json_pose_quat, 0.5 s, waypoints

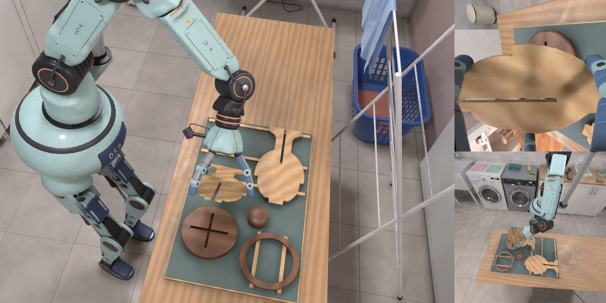R 454 -106 1026, 10 -63 -77, 38 74 -56, 142, tips 0 -85 144, 73 41 145, -75 42 144. Base. Camera 658 -655 1977, -18 56 -81, 93 37 5
{"arm": {"position": [0.454, -0.106, 1.026], "rotation": [0.110, 0.167, 0.926, -0.320], "gripper": 0.142, "thumb": [0.000, -0.085, 0.144], "index": [0.073, 0.041, 0.145], "middle": [-0.075, 0.042, 0.144]}, "base": [0.000, 0.000, 0.000]}

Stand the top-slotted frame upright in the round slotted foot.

{"arm": {"position": [0.468, -0.171, 1.082], "rotation": [0.176, 0.121, 0.824, -0.525], "gripper": 0.138, "thumb": [-0.001, -0.071, 0.148], "index": [0.056, 0.033, 0.150], "middle": [-0.054, 0.028, 0.151]}}
